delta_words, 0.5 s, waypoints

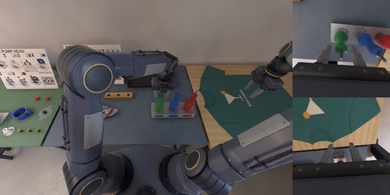R 527 461 358, 0 100 0, 0 0 -100, 42. L 83 521 379, 0 100 0, 100 0 1, 52. Base. Head 0 55. Camera 733, 0 82 57, 100 0 0

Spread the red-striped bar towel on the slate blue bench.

R right 0 L left 24 up 68 near 3 cw 7 close 10 B500500500 E501500
